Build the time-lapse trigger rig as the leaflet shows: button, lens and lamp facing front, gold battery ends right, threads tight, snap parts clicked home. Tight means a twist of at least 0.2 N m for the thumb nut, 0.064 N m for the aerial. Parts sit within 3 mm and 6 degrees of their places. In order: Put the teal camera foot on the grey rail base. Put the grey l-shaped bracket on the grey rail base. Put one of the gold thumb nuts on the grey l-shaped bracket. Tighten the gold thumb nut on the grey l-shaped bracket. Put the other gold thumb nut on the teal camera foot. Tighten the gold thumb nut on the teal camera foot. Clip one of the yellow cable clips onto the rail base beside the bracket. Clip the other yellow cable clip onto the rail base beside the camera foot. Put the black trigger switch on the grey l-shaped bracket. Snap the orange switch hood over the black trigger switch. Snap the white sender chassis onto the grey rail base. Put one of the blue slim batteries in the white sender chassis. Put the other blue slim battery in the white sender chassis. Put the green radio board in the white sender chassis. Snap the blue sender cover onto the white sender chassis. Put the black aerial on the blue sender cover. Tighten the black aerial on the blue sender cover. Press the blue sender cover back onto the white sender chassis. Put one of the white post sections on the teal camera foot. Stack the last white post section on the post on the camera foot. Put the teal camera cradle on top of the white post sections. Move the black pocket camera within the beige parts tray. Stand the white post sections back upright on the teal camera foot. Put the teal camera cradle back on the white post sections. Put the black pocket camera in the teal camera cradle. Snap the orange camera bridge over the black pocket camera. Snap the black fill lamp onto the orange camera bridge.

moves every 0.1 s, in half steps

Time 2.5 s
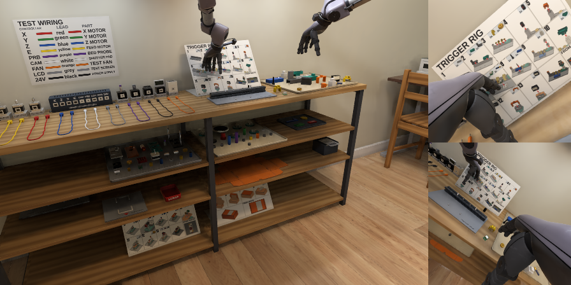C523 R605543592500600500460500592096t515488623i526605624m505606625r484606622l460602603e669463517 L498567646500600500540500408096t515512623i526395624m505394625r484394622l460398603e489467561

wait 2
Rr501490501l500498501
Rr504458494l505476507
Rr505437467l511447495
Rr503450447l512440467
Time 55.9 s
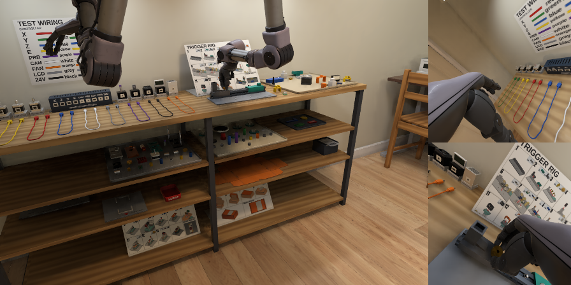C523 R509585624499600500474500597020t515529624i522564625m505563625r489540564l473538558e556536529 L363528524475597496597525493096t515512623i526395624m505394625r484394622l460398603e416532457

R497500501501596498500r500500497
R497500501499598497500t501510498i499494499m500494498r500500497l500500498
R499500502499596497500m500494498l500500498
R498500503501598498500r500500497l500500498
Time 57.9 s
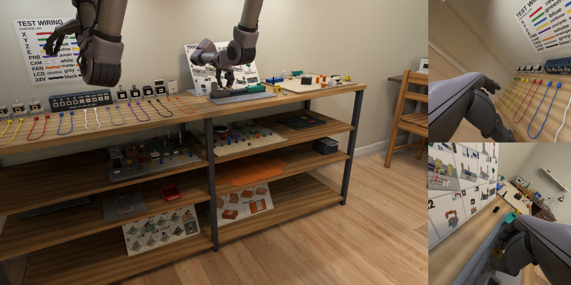C523 R508583625500600499584501554024t514527624i522566625m505566626r488542558l472540552e522534540 L363528525475597496597525493096t515512623i526395624m505394625r484394622l460398603e416532457

R502500497502386501500t500495500i500505500m500506499r500499502l500499502
R502500497502384501500m500506500r500499505l500499504
R501500498502386501500t501499500m500503500r500499506l500499505
R503500499502386501500r500499505l500499504
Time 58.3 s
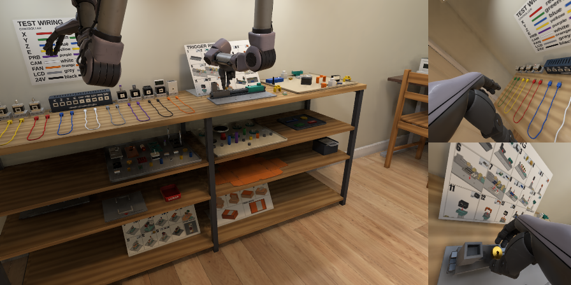C523 R508583624501600499515501599033t515523624i523570625m505572625r489540563l473538557e539538528 L363528524475597496597525493096t515512623i526395624m505394625r484394622l460398603e416532457

R503500499502384501500m500499500r500499503l500499503
R504502498501384503500r500500502
R504506498499384502500l500500501
R503506499499390502500
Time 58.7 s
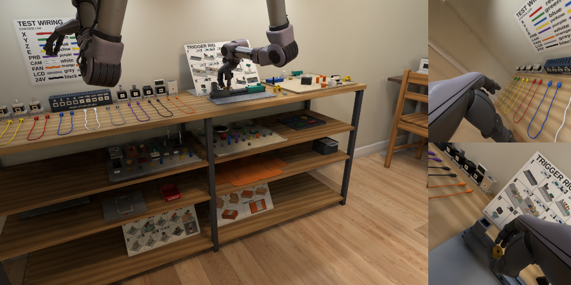C523 R509584624502600500443501582033t515523624i523570625m505571625r489540565l473538559e561535533 L363528524475597496597525493096t515512623i526395624m505394625r484394622l460398603e416532457

R502502501500432504500
hold
hold
hold
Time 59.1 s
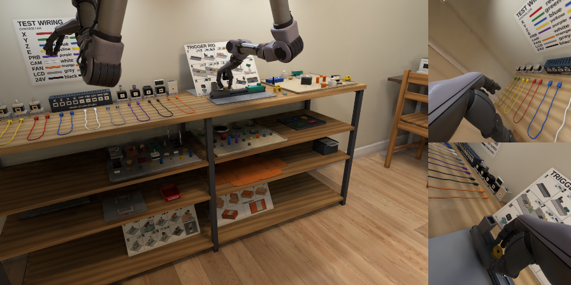C523 R509585624500600501422500562032t515523624i523570625m505571625r489540566l473538559e567531539 L363528524475597496597525493096t515512623i526395624m505394625r484394622l460398603e416532457

R500500500499502502500t500502500i500498500m500498500
R500500500500506500500t500505500i500495500m500495500
R500500500500512500500t500505500
R498500499500516500500t500505500i500495500m500495500
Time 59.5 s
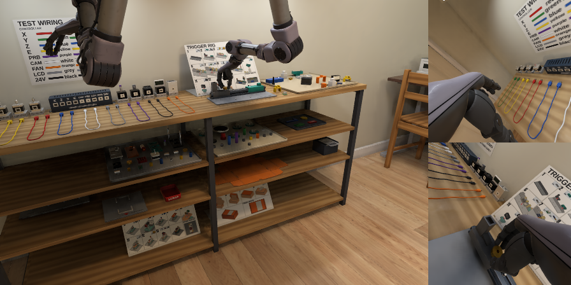C523 R509584624500600500426500567023t515528624i522566625m505566625r489540566l473538559e567532538 L363528524475597496597525493096t515512623i526395624m505394625r484394622l460398603e416532457

R498500499500524500500t500502500i500499500m500499500
R500502500498538499500t500506498i500497499m500497499r500500499l500500499
R500502500498562499500t501510497i500495498m500496498r500500497l500500497
R500502500500584500500t501510497m500495498
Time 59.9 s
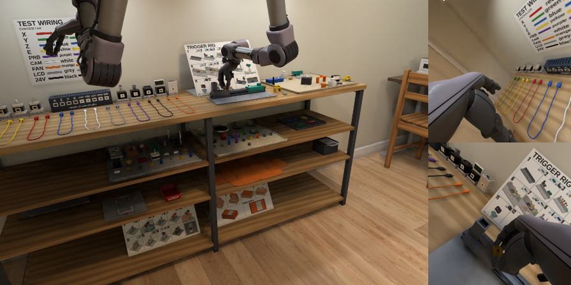C523 R509585624500600499454501589019t515530624i522565625m505564625r489540564l473538557e561535532 L363528524475597496597525493096t515512623i526395624m505394625r484394622l460398603e416532457

R497500501501596498500i500494499r500500497l500500498
R497500501501600498500r500500497l500500498
R497500501501600498500l500500498
R499500502499600497500t502509498r500500497l500500498
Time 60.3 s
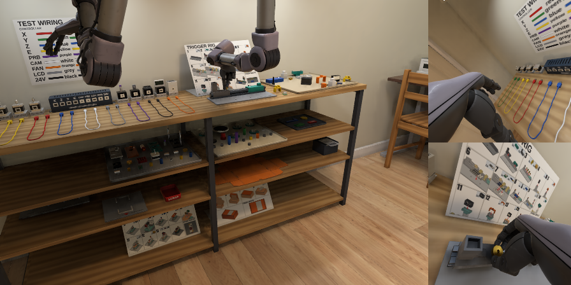C523 R509585624499600500524500597019t514530624i522564625m505564625r489540560l473538555e543538527 L363528524475597496597525493096t515512623i526395624m505394625r484394622l460398603e416532457

R498500503499600497500
R498500503499600497500r500501497l500501498
R499500502499598497500
R499500502498600499500
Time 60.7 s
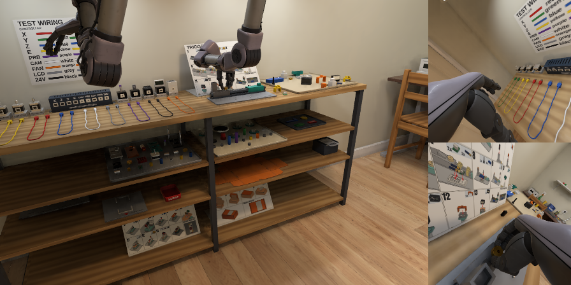C523 R509585624499600500577500564019t514530624i522564625m505564625r488541557l473539553e526536535 L363528524475597496597525493096t515512623i526395624m505394625r484394622l460398603e416532457

R501502503498600499500r500501499l500501498
R501500503498592499500
R499500502498558499500
hold
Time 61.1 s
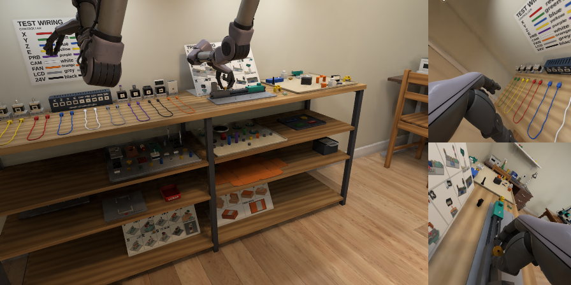C523 R509585625500600501600500506019t514530624i522564625m505564625r488542556l472539551e517530548 L363528525475597496597525493096t515512623i526395624m505394625r484394622l460398603e416532457

R500500500
hold
Rt502506499i500497499m500498500r500501499l500501500
R499500502500494500500t501502500i500499500m500499500r500501500
R500498500500486500500t500499500i500501500m500501500r500499500l500499500
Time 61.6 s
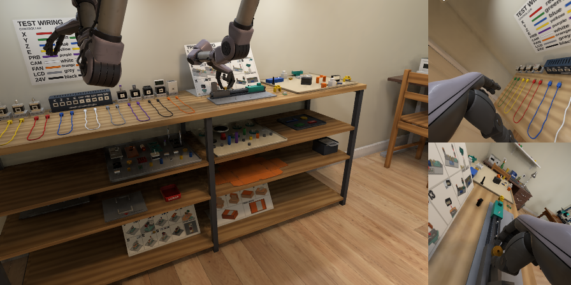C523 R509585625500600500600500507020t514530624i522564625m505565625r488543556l472540551e517530548 L363528524475597496597525493096t515512623i526395624m505394625r484394622l460398603e416532457

R500496500500468500500r500499501l500499500
R500494500500446500500t500499500i500501500
R498494499500418500500i500501500m500501500
R499498497500396500500t500497500i500503500m500503500
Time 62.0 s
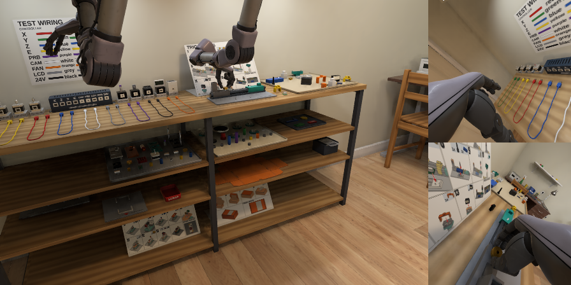C523 R509584625500600500593500537023t514528624i522566625m505566625r488542557l472539551e522534540 L363528525475597496597525493096t515512623i526395624m505394625r484394622l460398603e416532457

R502500497502384501500t500496500i500504500m500505500
R502500497502384501500
R501500498502382501500t500498500i500502500m500501500r500499504l500499504
R501500498502384501500t501498500i500501500r500499505l500499505
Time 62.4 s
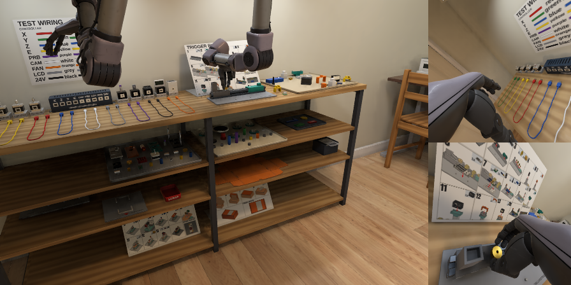C523 R509584624501600499525501597031t514524624i522570626m505571625r488542558l473539552e539538527 L363528524475597496597525493096t515512623i526395624m505394625r484394622l460398603e416532457

R503500499501384503500i500501500r500498506l500500506
R503502499501384503500r500499505l500499505
R503504499501384503500m500501500
R503506499498390503500r500500502
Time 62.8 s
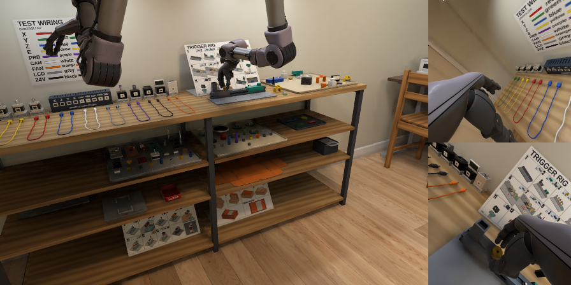C523 R509584624502600501443500582032t515523624i523571626m505570625r489540565l473538559e561535532 L363528524475597496597525493096t515512623i526395624m505394625r484394622l460398603e416532457

R502502501498430503500
R501498503500474504500r500500501
R499502497
hold
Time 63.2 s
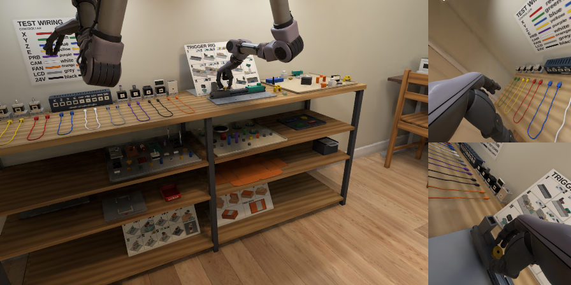C523 R509585624500600501420499560033t515523624i523571626m505571625r489540566l473537559e567531539 L363528524475597496597525493096t515512623i526395624m505394625r484394622l460398603e416532457

hold
hold
R500500500498502499500t500503500i500496500m500497500
R501500503498506499500t500505500i499494500m500495500
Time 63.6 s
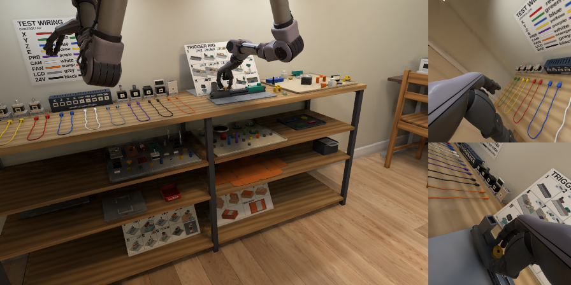C523 R509585624500600500421500561032t515524624i523570626m505570625r489540566l473537559e567531539 L363528524475597496597525493096t515512623i526395624m505394625r484394622l460398603e416532457

R499500502500512500500
R500500500500516500500t500504500i500496500m500495500
R499500497500524500500t500501500i500499500m500499500
R498500499500538500500t500503499i500497499m500499499
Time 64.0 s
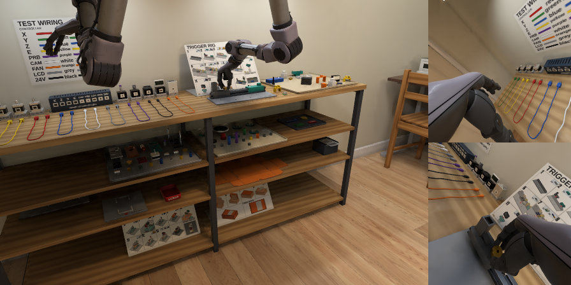C523 R509585624500600500429500570022t515528624i522565626m505565625r489540566l473537559e565532537 L363528525475597496597525493096t515512623i526395624m505394625r484394622l460398603e416532457

R498502499500564500500t500505499i500496499m500499499r500500497l500500498
R499502502501586498500t500504499i500497499
R497500501501598498500t501504499i500497499r500500497l500500497
R497500501501598498500t502505499i500496499m500498500r500500497
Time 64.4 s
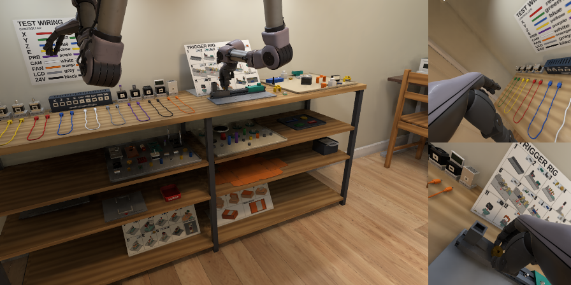C523 R509585624499600499477500597020t514529624i522564625m505565624r489540563l473537557e552537528 L363528524475597496597525493096t515512623i526395624m505394625r484394622l460398603e416532457

R499500502501600498500t502507498m500498499l500500498
R498500503499602497500t502507498i500495499m500497499r500500497l500500498
R498500503499600497500t501509498r500501497l500500498
R498500503499600497500l500501498
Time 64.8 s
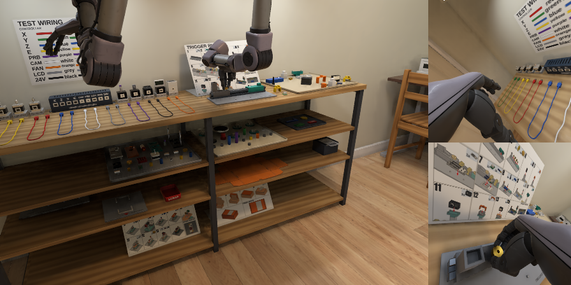C523 R509585624499600500548501588019t515529624i522563625m505564624r489540559l473537554e534538529 L363528524475597496597525493096t515512623i526395624m505394625r484394622l460398603e416532457

R499500502499602497500t502510498i500494499m500496499r500501498l500501498
R501500503498600499500r500501498l500501498
R501500503498600499500
R501500503498594499500
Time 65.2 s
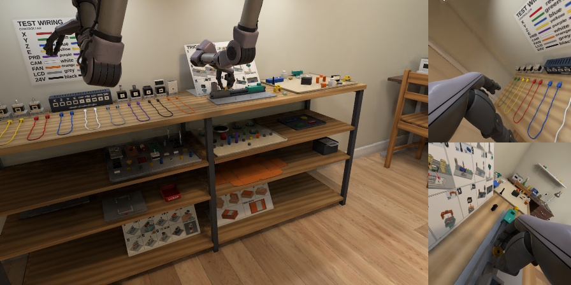C523 R509585625499600500595501532019t514530624i522563626m505564624r488542557l473538552e521533542 L363528524475597496597525493096t515512623i526395624m505394625r484394622l460398603e416532457

R499500502498558499500r500501499l500501499
R499500502498524499500
hold
hold
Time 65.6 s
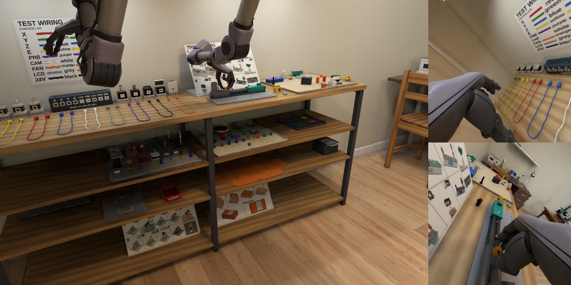C523 R509585625500600500600500506019t514530624i522563626m505564625r488543556l472539551e517530549 L363528524475597496597525493096t515512623i526395624m505394625r484394622l460398603e416532457

R499500502500494500500t502506499i500496499m500497499l500501500
R499498502500484500500t501502500i500499500m500499500
R497496501500466500500t500499500i500501500m500501500l500499500
R497492501500444500500l500499500
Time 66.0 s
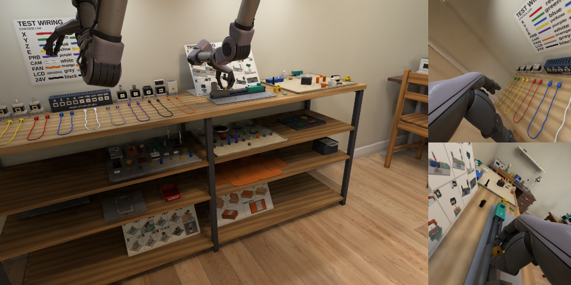C523 R509584625500600500598500518021t515529624i522565626m505565625r488543556l472540551e518531546 L363528524475597496597525493096t515512623i526395624m505394625r484394622l460398603e416532457

R498494499500418500500t500499500i500501500m500501500
R501498498500396500500t500499500
R502502497500384500500t500497500i500503500m500503500
R502500497502384501500t500495500i501506500m500506500r500499503l500499502
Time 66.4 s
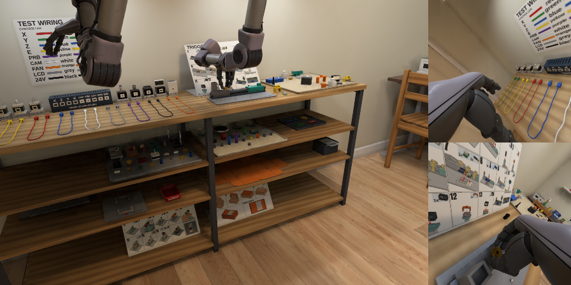C523 R509584624501600499563500578024t514528624i522566626m505567625r488543556l472539551e529537532 L363528524475597496597525493096t515512623i526395624m505394625r484394622l460398603e416532457

R501500498501382503500m500505500r500498506l500499504
R504500498501382503500m500502500r500497507l500499505
R503500499501384503500i500501499r500499506l500499505
R503502499501382503500m500499500r500500504l500500504
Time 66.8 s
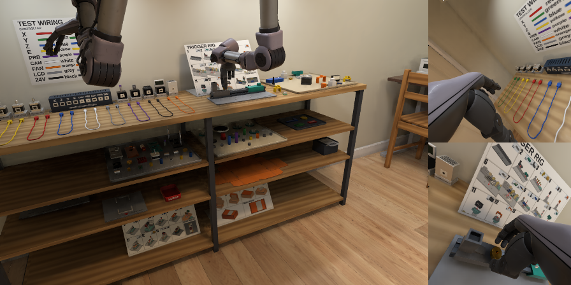C523 R509584624501600500482501598033t514524624i523571626m505571625r489540563l473538556e550537528 L363528524475597496597525493096t515512623i526395624m505394625r484394622l460398603e416532457

R503506499501382503500l500500503
R503506499501392503500
R503502499499430502500r500500501
R500500500498474503500t501500500
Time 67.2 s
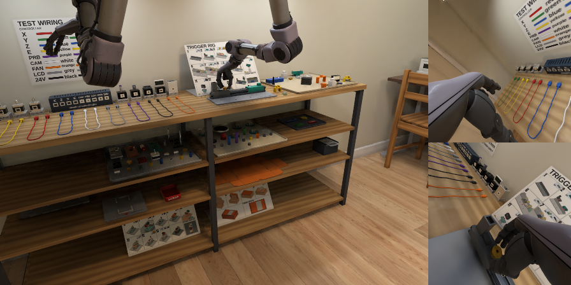C523 R509584624501600501422500562032t514523624i523571625m505570625r489540565l473538559e566532538 L363528525475597496597525493096t515512623i526395624m505394625r484394622l460398603e416532457

R499502497
hold
Rt500501500m500499500
R500500500500504500500t500504500i500496500m500495500
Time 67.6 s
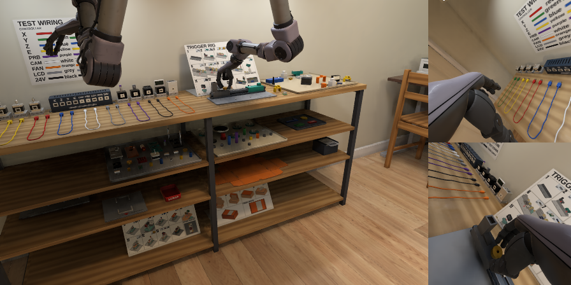C523 R509585624500600500420500560032t515523624i523571625m505570625r489540566l473538559e567531539 L363528525475597496597525493096t515512623i526395624m505394625r484394622l460398603e416532457

R498502499500508500500
R498502499500512500500t500504500i500496500m500495500
R500500500500516500500t500504500i500496500m500496500
R500500500500524500500i500496500
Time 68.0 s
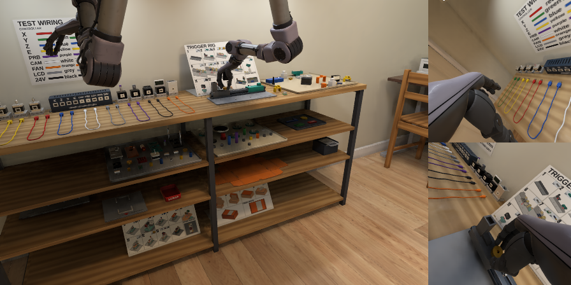C523 R509585624500600500425500566024t515527624i522567625m505565625r489540566l473538559e566532537 L363528524475597496597525493096t515512623i526395624m505394625r484394622l460398603e416532457

R500500500500536500500t500501500i500501500m500499500
R498500499498562499500t500504499i500500499m500498499r500500499l500500499
R498502499498586499500t501509497i500498499m500496498r500500497l500500497
R496502500500596500500t501510497i500495499m500495498
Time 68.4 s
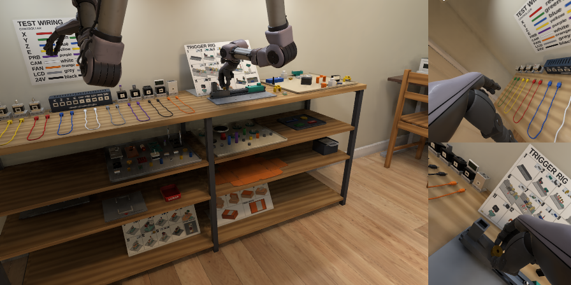C523 R509585624500600499461501592020t515530624i522566625m505564625r489540565l473538558e557536530 L363528524475597496597525493096t515512623i526395624m505394625r484394622l460398603e416532457

R497500501501598498500r500500497l500500498
R496500502501602498500t502509498m500494498r500500497l500500498
R496500502501600498500l500500498
R496500502499600497500r500500497l500500498
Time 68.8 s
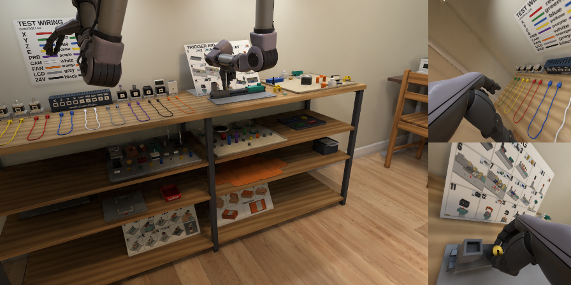C523 R509585624499600500532500595019t515530624i522565625m505563625r489540561l473538555e538538527 L363528524475597496597525493096t515512623i526395624m505394625r484394622l460398603e416532457

R496500502499600497500
R498500503499600497500r500501497l500501498
R498500503498598499500
R498500503498600499500
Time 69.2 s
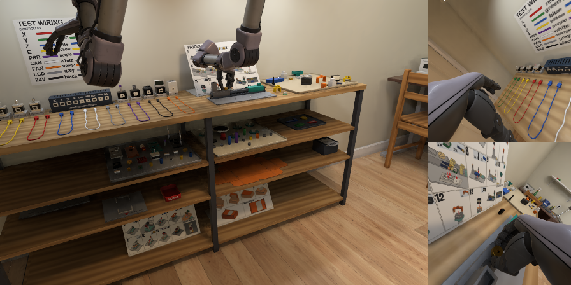C523 R509585624499600500587501550019t515530624i522565625m505563625r488541558l473539553e523535538 L363528524475597496597525493096t515512623i526395624m505394625r484394622l460398603e416532457

R498500503498596499500r500501498l500501498
R498500503498560499500
R499500502498524499500
R499500502
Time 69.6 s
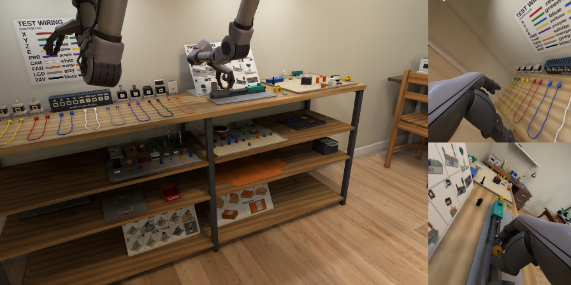C523 R509585624500600500600500506019t514530624i522565625m505564625r488542556l472539551e517530549 L363528524475597496597525493096t515512623i526395624m505394625r484394622l460398603e416532457

hold
R499500502500498500500t502507498i500497499m500495498r500501500l500501500
R499498502500494500500t501502500i500499500m500498500r500501500
R499498502500486500500t500499500i500501500m500501500r500499500l500499500
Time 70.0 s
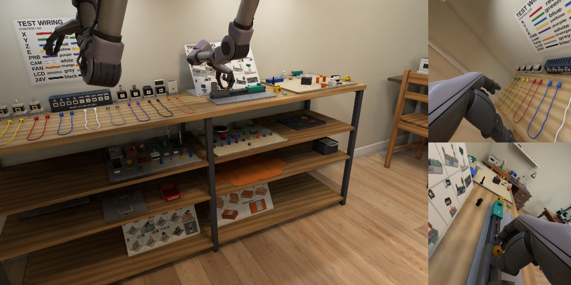C523 R509585624500600500600500507019t515530624i522565625m505564625r488543556l472540551e517530548 L363528524475597496597525493096t515512623i526395624m505394625r484394622l460398603e416532457

R499496502499466502500r500499500l500499500
R499492502499444502500t500499500i500501500m500501500
R498494499500416500500t500499500i500501500
R499498497502394501500t500497500i500503500m500502499
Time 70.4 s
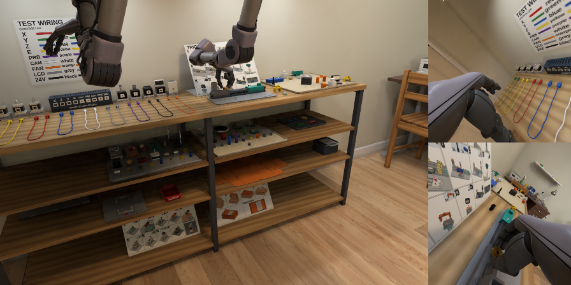C523 R508583625500600499589500545023t515528624i522566625m505566626r488542556l472539551e522534540 L363528525475597496597525493096t515512623i526395624m505394625r484394622l460398603e416532457

R500502496502384501500t500496500i500503500m500504499
R502500497502384501500i500502500
R501500498502382501500t500498500m500503500r500499503l500499502
R503500499502384501500i500501500r500499505l500499504
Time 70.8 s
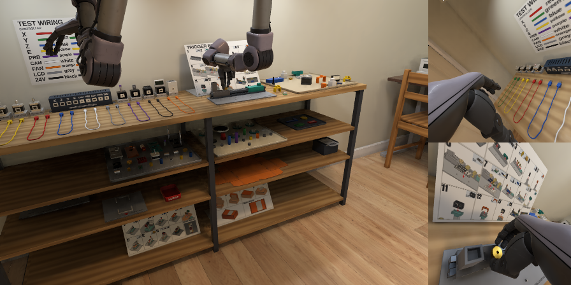C523 R508584624501600499524501597030t515525624i522569625m505570625r488542556l473539551e539538527 L363528524475597496597525493096t515512623i526395624m505394625r484394622l460398603e416532457

R503502499501384503500t500499500r500499507l500499505
R503502499501380503500r500499506l500499505
R504504498501382503500t500499500i500501500r500499505l500499504
R503506499499392502500l500500503
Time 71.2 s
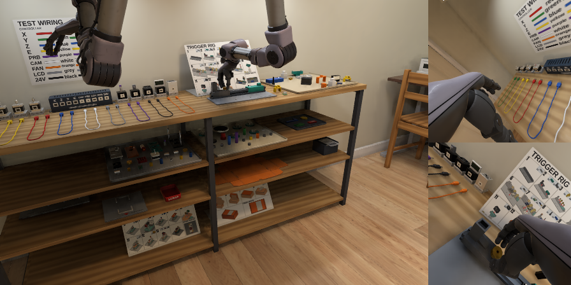C523 R509584624501600501441500581032t515524624i523570625m505571625r489540564l473537558e561534533 L363528524475597496597525493096t515512623i526395624m505394625r484394622l460398603e416532457

R502502501498432503500
R502500501498472503500
hold
R500502500499500502500
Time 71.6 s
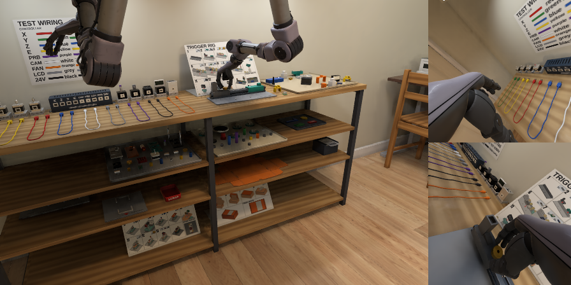C523 R509585624500600500419500559032t515524624i523571625m505571625r489540566l473538559e567531539 L363528524475597496597525493096t515512623i526395624m505394625r484394622l460398603e416532457

hold
Rt500501500m500499500
R501500498500504500500t500504500i500497500m500496500
R500500500500506500500
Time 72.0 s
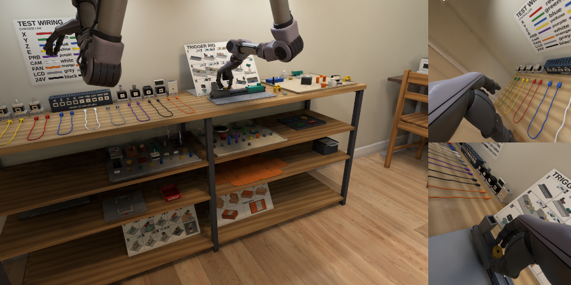C523 R509585624500600500420500560030t515525624i523570625m505569625r489540566l473538559e567531539 L363528525475597496597525493096t515512623i526395624m505394625r484394622l460398603e416532457

R500500500500510500500t500504500i500497500m500496500
R500500500500516500500t500503500i500497500m500496500
R498500499500526500500t500503500i500497500m500496500
R498500499500538500500t500498500i500497500
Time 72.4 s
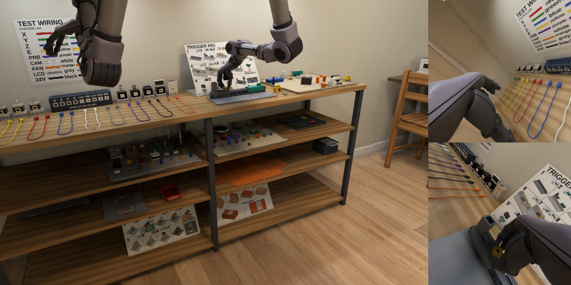C523 R509585624500600500428500570022t514528624i522566625m505565625r489540566l473538559e565532537 L363528525475597496597525493096t515512623i526395624m505394625r484394622l460398603e416532457

R498500499500562500500t501501500i500501500m500499500
R497502501498586499500t501506499i500499500m500498499r500501499l500500499
R497502501498598499500t501510498i500497499m500496498r500500497l500500497
R497500501501600498500t501510497i500496499m500495498
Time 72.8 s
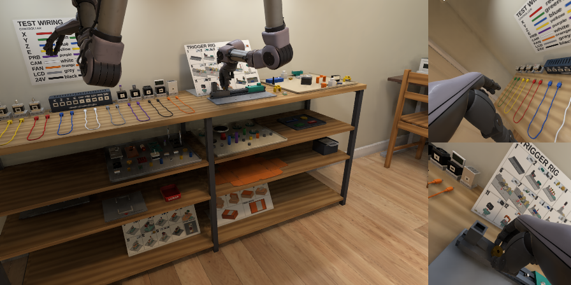C523 R509585624499600499476501597020t514529624i522565625m505564625r489540564l473538558e553537528 L363528524475597496597525493096t515512623i526395624m505394625r484394622l460398603e416532457

R497500501501602498500t502511497i500496499m500494498r500500497l500500498
R496500502501602498500r500500497l500500498
R498500503499602497500t502509498l500500498
R498500503499600497500r500500497l500500498
